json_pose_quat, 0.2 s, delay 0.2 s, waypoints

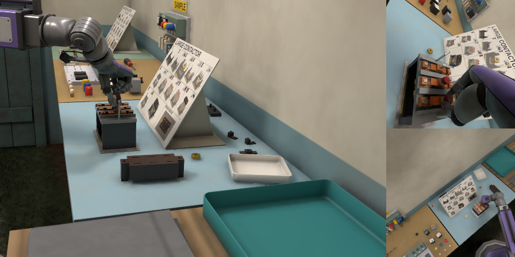R 599 32 131, 19 -6 -98, 23 97 -2, 0, tips 16 37 121, 15 64 122, 7 33 70, -8 29 64, -17 31 56. Base. Camera 894 -1113 479, -6 94 -34, 100 8 5
{"arm": {"position": [0.599, 0.032, 0.131], "rotation": [0.099, 0.114, 0.988, -0.020], "gripper": 0.000, "thumb": [0.016, 0.037, 0.121], "index": [0.015, 0.064, 0.122], "middle": [0.007, 0.033, 0.070], "ring": [-0.008, 0.029, 0.064], "little": [-0.017, 0.031, 0.056]}, "base": [0.000, 0.000, 0.000]}

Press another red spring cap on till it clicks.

{"arm": {"position": [0.599, 0.032, 0.126], "thumb": [0.019, 0.063, 0.108], "index": [0.020, 0.037, 0.112], "middle": [0.007, 0.033, 0.071], "ring": [-0.008, 0.028, 0.063], "little": [-0.016, 0.031, 0.058]}}
